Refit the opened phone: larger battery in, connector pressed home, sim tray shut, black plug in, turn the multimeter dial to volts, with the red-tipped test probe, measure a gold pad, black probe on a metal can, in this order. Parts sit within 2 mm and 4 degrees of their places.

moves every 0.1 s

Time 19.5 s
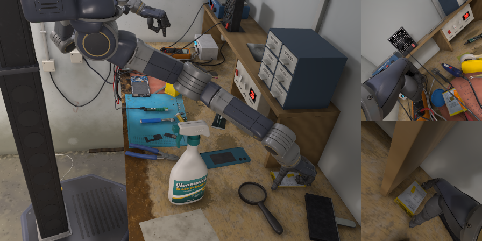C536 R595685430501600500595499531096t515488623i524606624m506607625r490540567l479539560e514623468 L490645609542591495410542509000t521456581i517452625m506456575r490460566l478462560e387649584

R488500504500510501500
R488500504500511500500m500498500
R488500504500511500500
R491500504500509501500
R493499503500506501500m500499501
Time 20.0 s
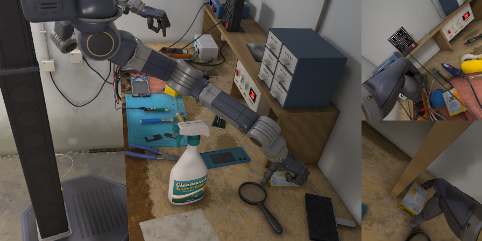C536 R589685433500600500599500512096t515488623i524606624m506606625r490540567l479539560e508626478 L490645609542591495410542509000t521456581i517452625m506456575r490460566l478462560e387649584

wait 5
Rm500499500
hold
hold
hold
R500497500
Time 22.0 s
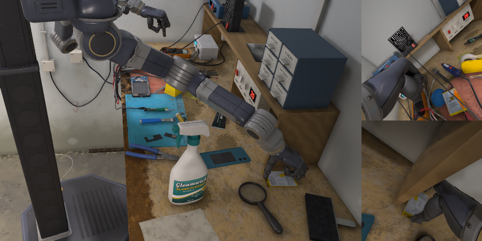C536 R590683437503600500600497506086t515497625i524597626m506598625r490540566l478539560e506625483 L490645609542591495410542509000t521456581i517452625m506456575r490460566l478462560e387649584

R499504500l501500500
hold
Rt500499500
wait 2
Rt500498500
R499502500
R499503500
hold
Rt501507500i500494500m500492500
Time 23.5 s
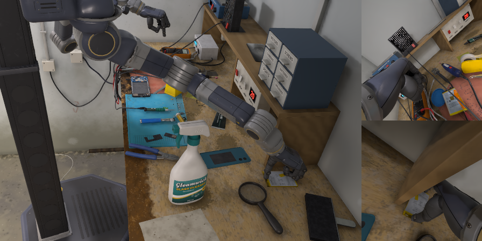C536 R590684437502600500600498506076t515501625i523590626m506594626r490540563l479539557e506626483 L490645609542591495410542509000t521456581i517452625m506456575r490460566l478462560e388649584

R500502499r500500497l501501497
Ri500496500
Rr500500497l500500498
Rr500501497l500500498
Rm500492499l500500498
R500501500
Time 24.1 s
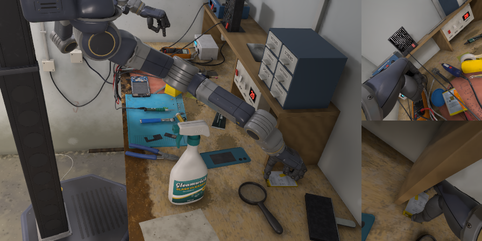C536 R590684437502600500600498506076t515501625i523590626m506593626r490540559l479540554e506626483 L490645609542591495410542509000t521456581i517452625m506456575r490460566l478462560e388649585

Rr500501498l500501498
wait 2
R499500499r500501499l500501499
hold
R499499500
R499498500
R497495500
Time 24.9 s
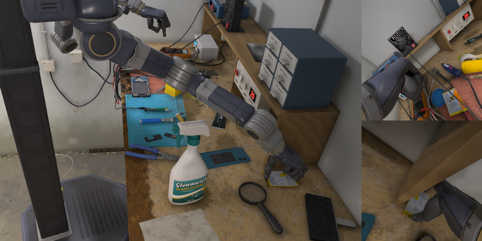C536 R590684437502600500600498506076t515502625i523591626m506594625r490542556l478542551e506626483 L490645609542591495410542509000t521456581i517452625m506456575r490460566l478462560e387649584

R495492499
R495492499
R496494500
R498497500
hold
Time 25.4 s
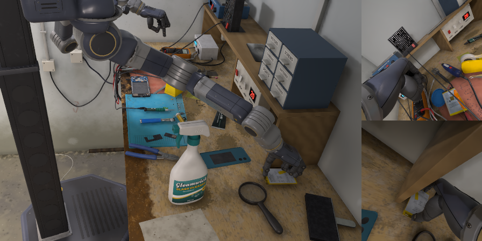C536 R588681437503600500600497506070t515506626i523590626m506592625r490542556l478542551e505626484 L490645609542591495410542509000t521456581i517452625m506456575r490460566l478462560e387649584

Rt501515499i500494500m500491499r499501500
Rt500511497i500492499m500492499
Rt499488499i500502499m500503501r500498508l501498506
Rr500498507
hold
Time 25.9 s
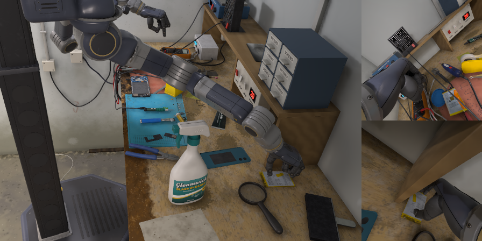C536 R588681437503600500600497506060t515512625i523586626m506586625r490540562l479540555e505626484 L490645609542591495410542509000t521456581i517452625m506456575r490460566l478462560e387649584

Rm500502500r500500502
Rr500500502l500500502
Rr500500502
Rr500500502l500500502
Rr500500502
hold
Rl501499501
R498499499 B501500500
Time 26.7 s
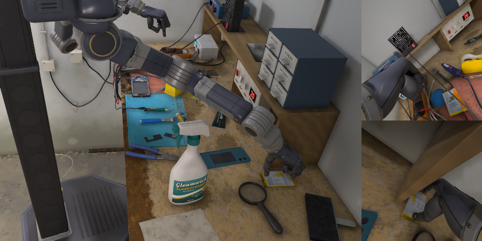C536 R588681437503600500600497506068t515506624i523588625m506588625r490540566l479539560e505626484 L490645609542591495410542509000t521456581i517452625m506456575r490460566l478462560e387649584

R495499499 B503499500
R493500500 B506498500
R492501499 B509498499
R490501498 B511498499
R487500498 B512497499
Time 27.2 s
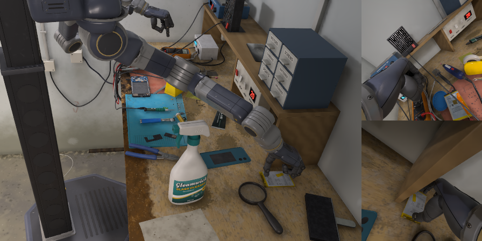C536 R588681437503600500600497506068t515506624i523588625m506588625r490540566l479539560e507627486 L495645610542591495410542510000t521456581i517452625m506456575r490460566l478462560e391649585

R486499499 B513497499
R485499498 B514497499
R485500498 B514496499
R486500499 B514496499
R486500498500499500500e496502504 B514497499
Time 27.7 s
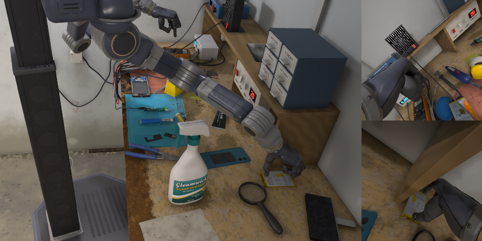C536 R588681436503600500600497505068t515506624i523588625m506588625r490540566l479539560e511630489 L503645611542591495410542510000t521456581i517452625m506456575r490460566l478462560e399649587

R487500499 B513497499
R488499500 B511497500
R489499499 B510498500
R491499498 B508498499
R495500499 B505499499
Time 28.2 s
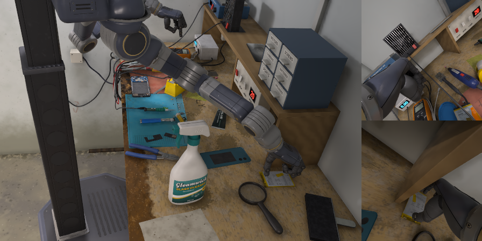C536 R588681437503600500600497506068t515506624i523588625m506588625r490540566l479539560e514631492 L509645611542591495410542510000t521456581i517452625m506456575r490460566l478462560e406649588

R497500499
hold
hold
hold
hold
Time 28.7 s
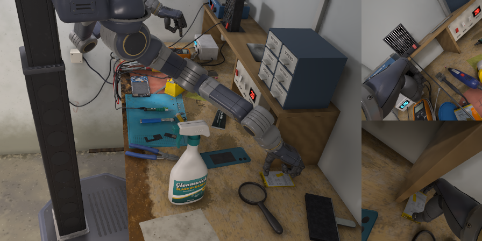C536 R588681437503600500600497506068t515506624i523588625m506588625r490540566l479539560e514632492 L509645612542591495410542510000t521456581i517452625m506456575r490460566l478462560e406649588

hold
hold
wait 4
R499501499t500491500i500509500m500509500
R499501499500499500500t500490500i500510500m500510500
R499502499500498500500
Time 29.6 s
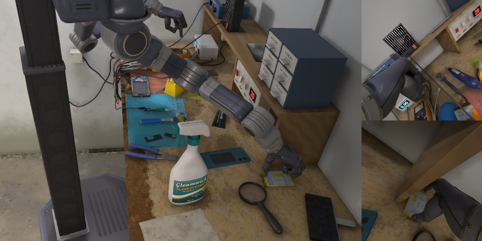C536 R588681437503600500600497506081t515499625i523595626m506595626r490540566l479539560e514632492 L509645612542591495410542510000t521456581i517452625m506456575r490460566l478462560e406649588

R499502500500498500500
R499502500500498500500
R499502499
R499503499500499500500
R499504499
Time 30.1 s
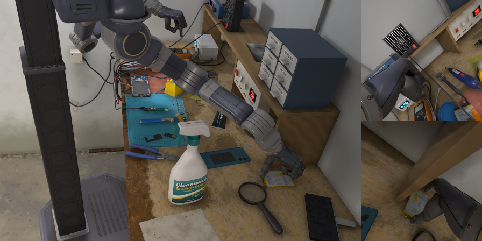C536 R588683437503600500600497510087t515496624i523598626m506598625r490540566l479539560e514633491 L509645612542591495410542510000t521456581i517452625m506456575r490460566l478462560e406649588

R499505500
R499505500
hold
Rt501501500
hold
hold
